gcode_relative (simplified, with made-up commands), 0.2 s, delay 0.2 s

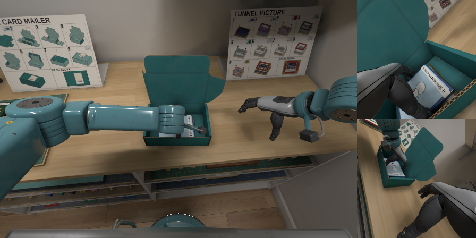R 423 -251 127, 0 0 -100, 82 57 0, 96, tips 17 -11 123, 21 113 120, 4 111 124. L 477 4 24, 0 1 -100, -100 0 0, 96, tips 18 11 123, 21 -113 120, 4 -106 124. Base. Head 0 54. Camera 146 0 539, 58 0 -81, 0 -100 0

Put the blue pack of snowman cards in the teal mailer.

T2 M100 (middle) 0.0 3.1 0.9
